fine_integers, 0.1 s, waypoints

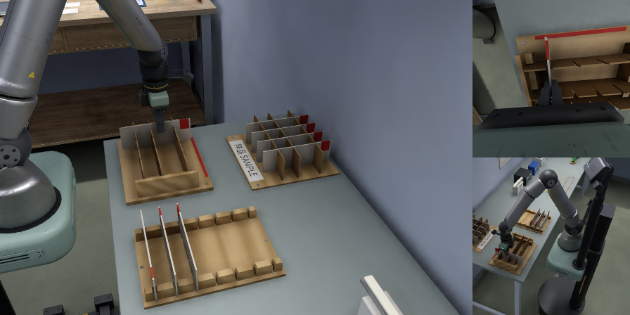R 379 252 80, 0 0 -100, 0 -100 0, 2. Base. Camera 274 -819 725, 24 78 -58, 96 -29 1
37927,25247,8035,31406,-49,-76,210,0,0,0

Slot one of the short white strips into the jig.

37906,25265,6916,31415,-60,-54,0,1,63,0
